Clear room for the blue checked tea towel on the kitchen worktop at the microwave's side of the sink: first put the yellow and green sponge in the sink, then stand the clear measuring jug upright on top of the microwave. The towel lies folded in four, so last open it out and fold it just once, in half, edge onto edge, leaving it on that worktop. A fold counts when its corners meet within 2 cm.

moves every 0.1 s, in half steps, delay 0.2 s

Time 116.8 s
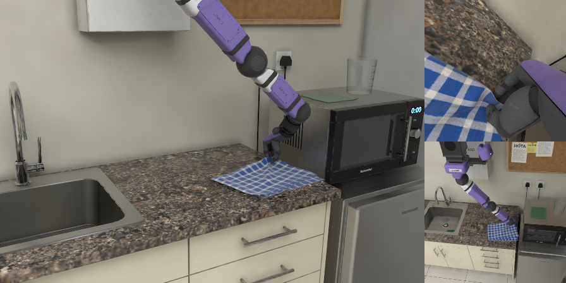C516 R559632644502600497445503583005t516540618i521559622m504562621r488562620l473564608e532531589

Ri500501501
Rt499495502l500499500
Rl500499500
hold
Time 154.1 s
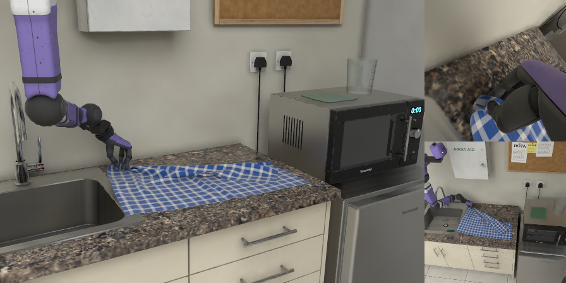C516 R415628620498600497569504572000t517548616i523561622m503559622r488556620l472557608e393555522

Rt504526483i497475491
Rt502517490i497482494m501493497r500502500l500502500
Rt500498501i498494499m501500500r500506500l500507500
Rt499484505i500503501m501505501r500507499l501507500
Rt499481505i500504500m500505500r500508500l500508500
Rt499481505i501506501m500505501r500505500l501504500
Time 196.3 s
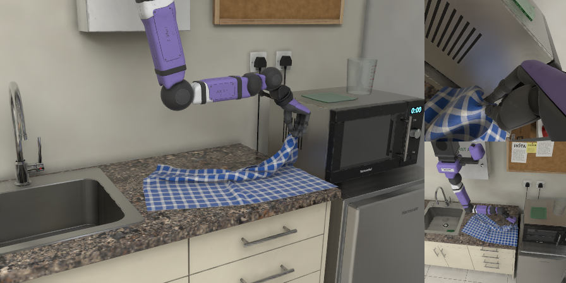C516 R574594619506600497587496548000t516543622i522555621m505542620r487547620l472550606e475554567

R457462575500488506500
R456466577500488508500
R456468579501488511500
R457470573501488511500
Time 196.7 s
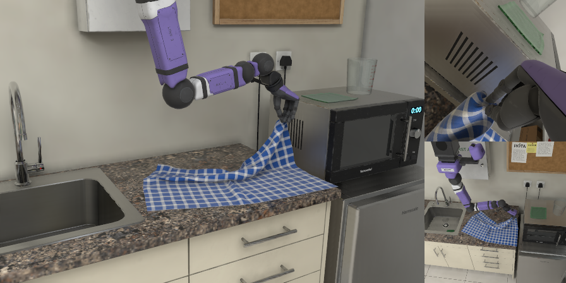C516 R565585634502600498583499555000t516543622i522555621m505542620r487547620l472550606e475553571

R473480548
hold
hold
hold
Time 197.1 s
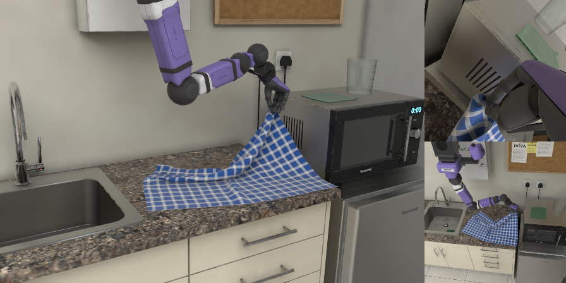C516 R558580646497600498580504560000t516543622i522555621m505542620r487547620l472550606e478552577

hold
hold
hold
hold
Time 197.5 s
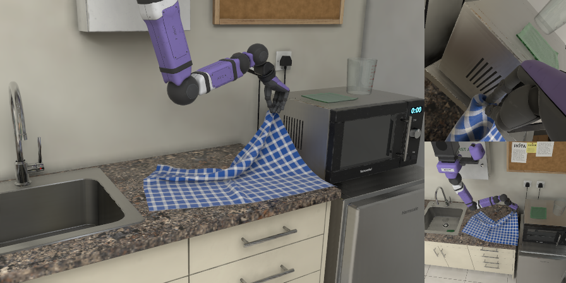C516 R558581646497600498580504560000t516543622i522555621m505542620r487547620l472550606e478552577

hold
hold
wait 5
R484500518500496500500
R468502538500494500500
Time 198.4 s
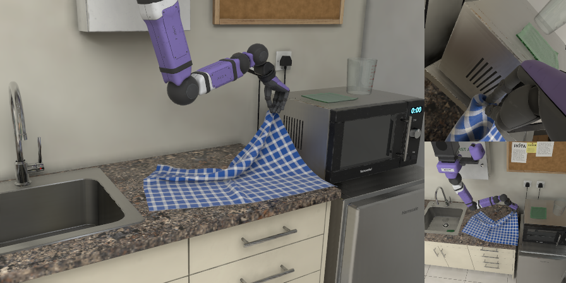C516 R558581646497600498580504560000t516543622i522555621m505542620r487547620l472550606e478552577

R458502550500492500500
R458502548500494500500
R459502546500494500500
R465502540500494500500
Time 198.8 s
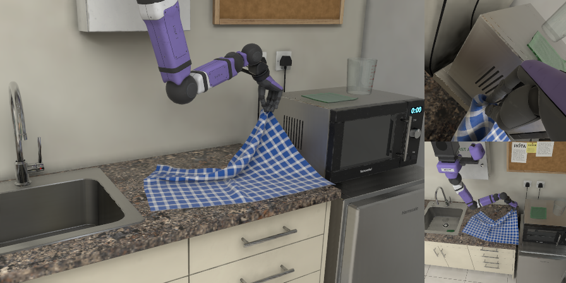C516 R552581653497600498577504564000t516543622i522555621m505542620r487547620l472550606e477551580

R498502501498500499500
R533500460500506500500
R555500435500510500500
R559500430500510500500
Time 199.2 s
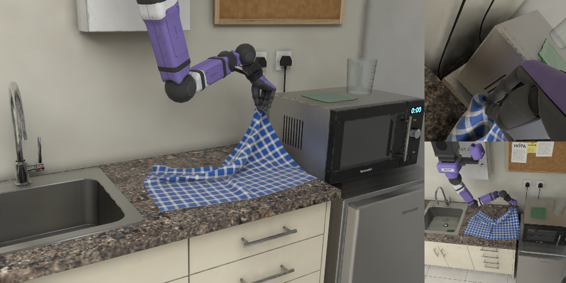C516 R549581658497600497576504565000t516543622i522555621m505542620r487547620l472550606e476551583

R557498436500510500500
R553500436500510500500
R533502460
hold
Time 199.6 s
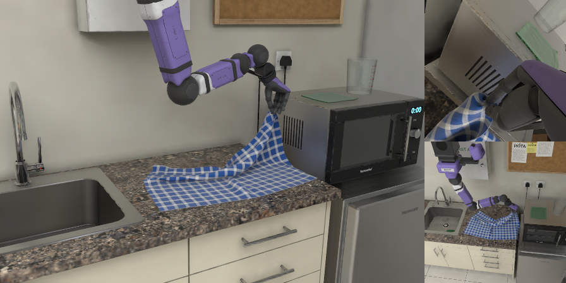C516 R560581644497600497580504559000t516543622i522555621m505542620r487547620l472550606e478552577

hold
hold
hold
hold
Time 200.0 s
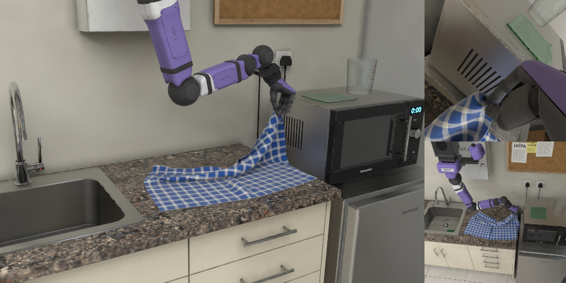C516 R563581640497600498581504558000t516543622i522555621m505542620r487547620l472550606e479552575

hold
hold
hold
hold
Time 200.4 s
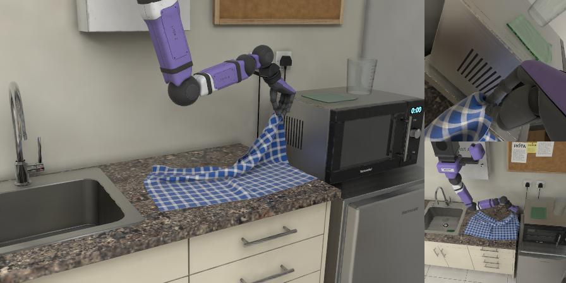C516 R563581640497600498581504558000t516543622i522555621m505542620r487547620l472550606e479552575

hold
hold
hold
hold
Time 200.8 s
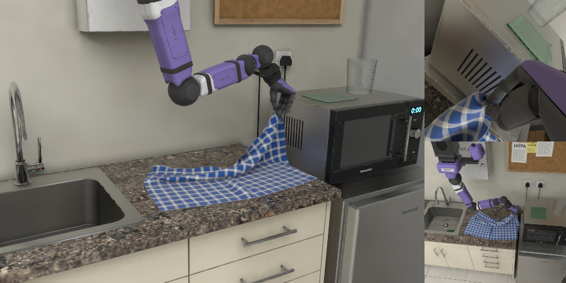C516 R563581640497600498581504558000t516543622i522555621m505542620r487547620l472550606e479552575

hold
hold
hold
hold
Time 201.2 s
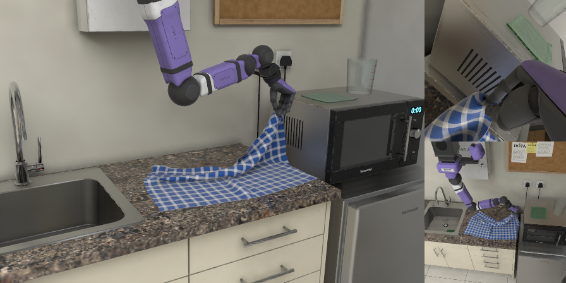C516 R563581640497600498581504558000t516543622i522555621m505542620r487547620l472550606e479552575

hold
R516516480501506498500
R530534461503512497500
R538546449503514497500
R538544451501514496500
R539546453501514496500
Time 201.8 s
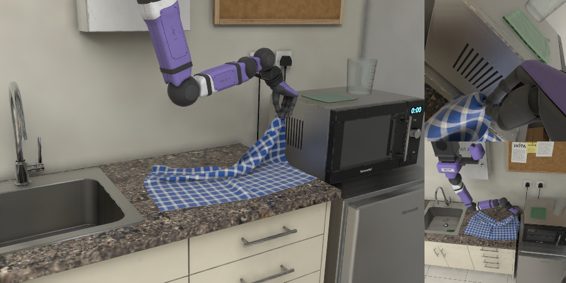C516 R566585637498600498584502555000t516543622i522555621m505542620r487547620l472550606e479552574

R537548455501514496500
R537550455501512498500
R535552458501512498500
R535554460501512498500
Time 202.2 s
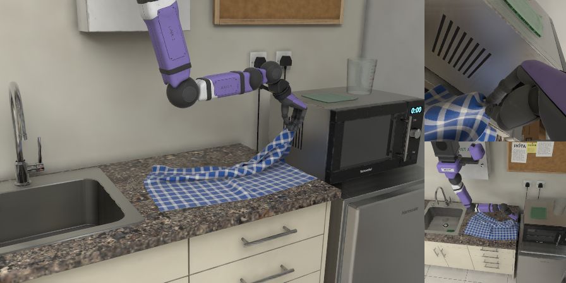C516 R574594627500600500589500546000t516543622i522555621m505542620r487547620l472550606e479553571

R532558464500510500500
R531560466499510502500
R531560466499510502500
R526562468499510502500
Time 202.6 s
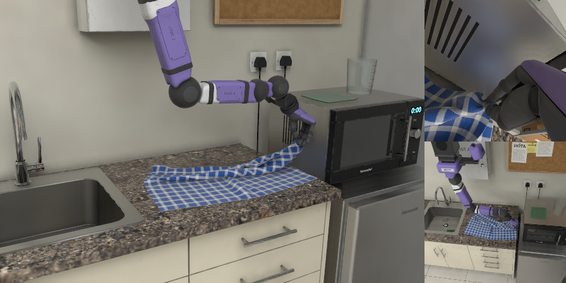C516 R581605619501600500592500539000t516543622i523555621m505542620r487547620l472550606e481552570

R526564470499508502500
R523566473499508504500
R523560473499506504500
R513540483499504502500
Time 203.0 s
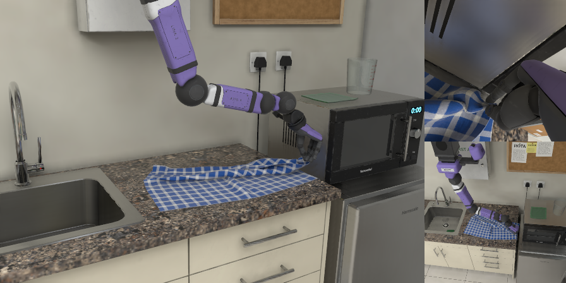C516 R587618612499600500594502533000t516543622i523555621m505542620r487547620l472550606e486551571

hold
Rt507539472
hold
hold
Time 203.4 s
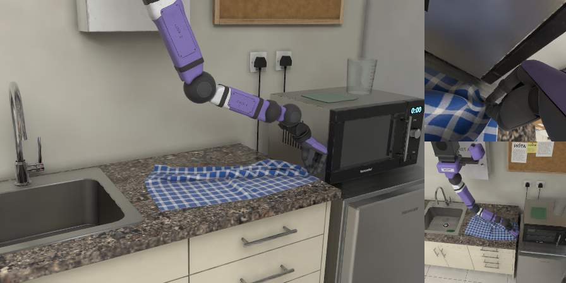C516 R590627608497600499595503530000t516543622i523555621m505542620r487547620l472550606e491549571

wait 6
R505502489500502500500
R512504481500506500500
R516506475
R513508479500504500500
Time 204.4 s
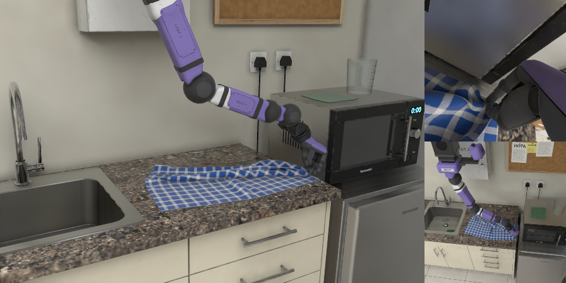C516 R590627608497600499595503530000t516543622i523555621m505542620r487547620l472550606e491549571

R510512482
R505514489
R504510493
hold
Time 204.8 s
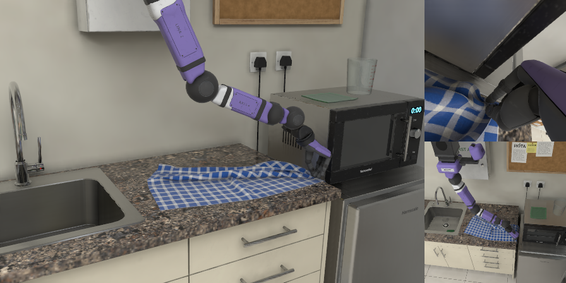C516 R592629603497600499596503527000t516543622i523555621m505542620r487547620l472550606e494548570

hold
hold
hold
hold
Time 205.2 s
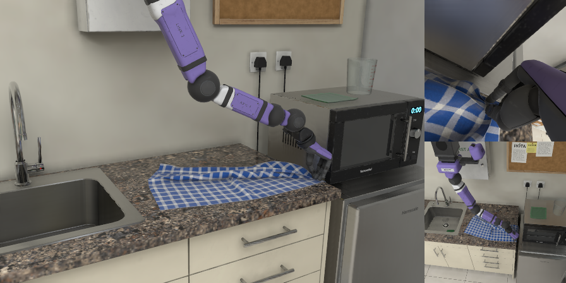C516 R593630603497600499596503527000t516543622i523555621m505542620r487547620l472550606e494548570

hold
hold
hold
hold
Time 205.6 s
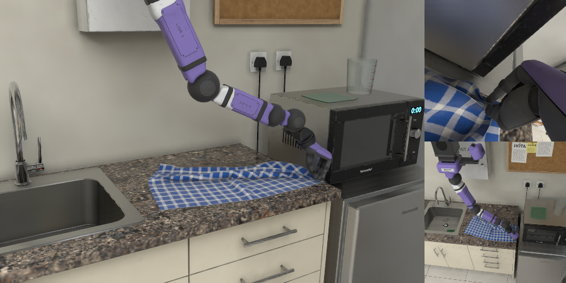C516 R593630603497600499596503527000t516543622i523555621m505542620r487547620l472550606e494548570

R500490494
R500484487
R499488481
R501500484
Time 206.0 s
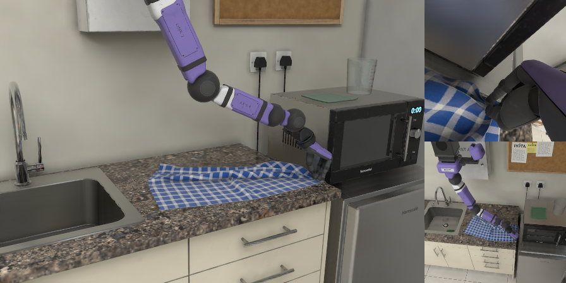C516 R593629602497600499596503527000t516543622i523555621m505542620r487547620l472550606e494548570

R500510487
R500516494
R501512498
hold
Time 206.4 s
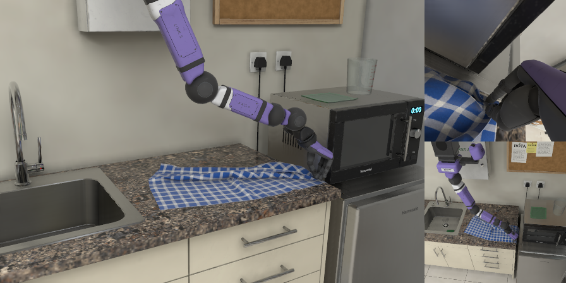C516 R593629599497600499596503527000t516543622i523555621m505542620r487547620l472550606e493549569

hold
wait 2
R502500501t506536476i497476489m501496497r500501500l500501500
R504500501t503523488i498485494m500502499r500504500l500503501
R510500503t500497498i499502500m499516502r500513500l500514502
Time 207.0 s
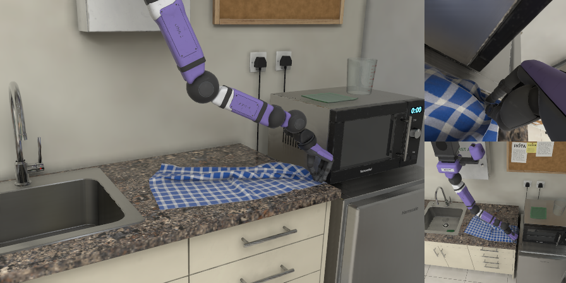C516 R593630599497600499596503527000t516543622i523555621m505542620r487547620l472550606e494548569

R513500504t500497500i499500500m500509502r500505499l500506501
R515500505t499487500i497507501m499514502r500508500l501509501
R511498503t500489501i497505501m500513502r500506500l501503500
R510488503t500483501i497514501m501522501r500510500l501508500
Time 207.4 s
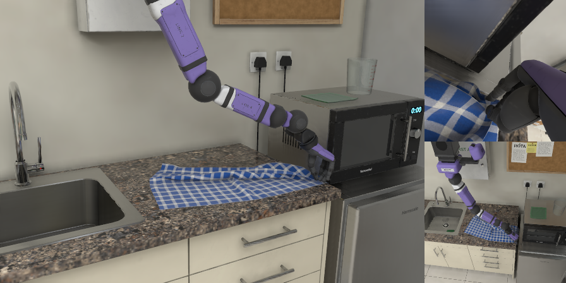C516 R595630599497600499596503527000t515541621i523558622m504551621r487556619l472560608e496547569

R508472502t500496501i499505501m501511501r500505500l500505500
R498460499t500494500i501508500m500509500r500510500l500510500
R487452496t500498500i501503499m500503500r500506500l500506500
R478448491t500495500i501506499m500507500r500508500l500508500
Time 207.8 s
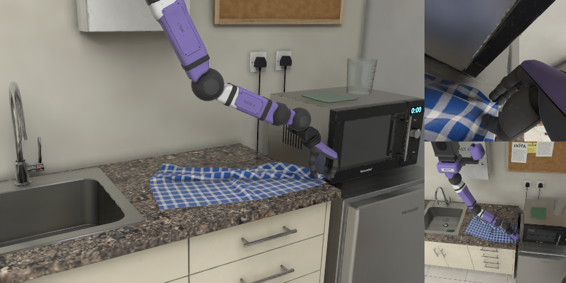C516 R597628600497600499596503527028t515527622i520569623m504569623r487564619l473566608e497547570

R474446490i501505498m500503500
R480464492m500501500
Ri500499500m500498500l500501500
hold
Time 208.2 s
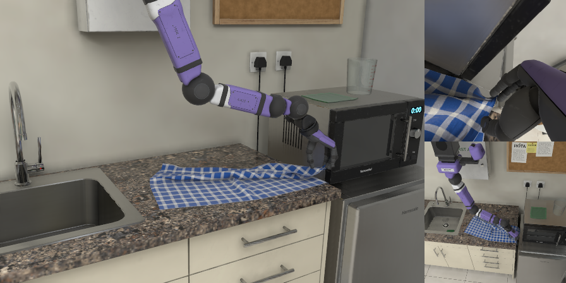C516 R593617598497600499596503527036t515523622i521575622m504575623r487573619l472575608e489550568

hold
Ri500499501
hold
hold
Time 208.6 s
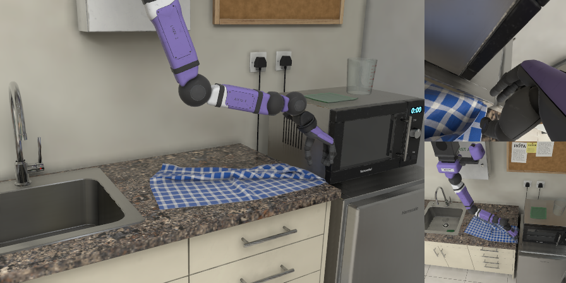C516 R592615598497600499596503527036t515522622i521574622m504573623r487574619l472575608e488551567

hold
hold
hold
hold
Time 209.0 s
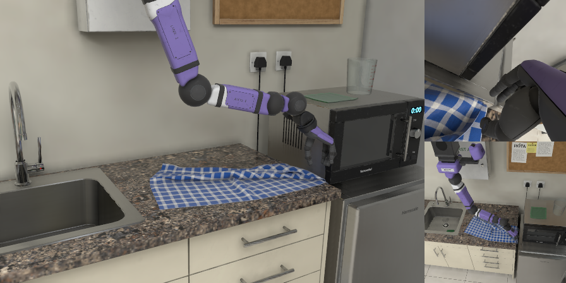C516 R592615598497600499596503527036t515522622i521573623m504573623r487574619l472575608e488551567

hold
R496500505500498500500i500499500
R471500533500488500500t500498500i500501500m500501500r500501500l500501500
R443500564501476498500t500497500i500502500m500503500r500503500l500502500
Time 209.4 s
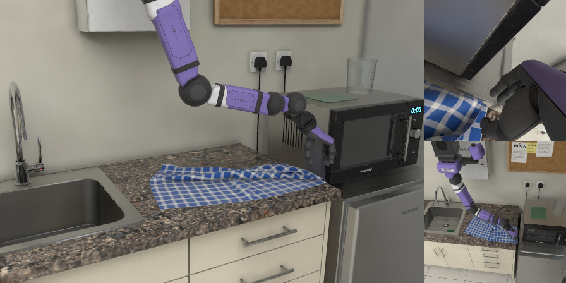C516 R592615598497600499596503527036t515522622i521573623m504573623r487574619l472575608e488551567

R423502581501468498500
R423500581501466498500t500497500i500503500m500503500r500503500l500503500
R425500582500464500500
R425500582500464500500t501497500i500503500m500502500r500502500l500503499
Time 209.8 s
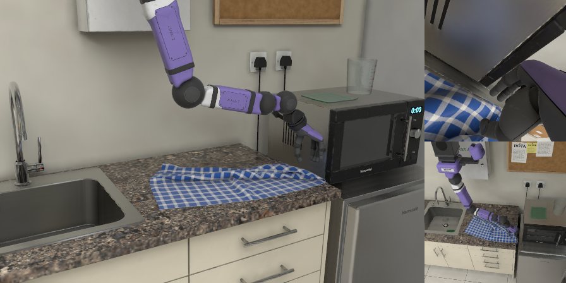C516 R582615609498600499592502540040t514520622i521575623m504575623r487576619l472577607e482552567

R428500581500464500500
R425502582502464501500t500498500i500502500m500502500r500502500l500502500
R425500582502462501500t500498500m500502500
R423502581499462502500t500498500i500502500m500503500r500503500l500502499
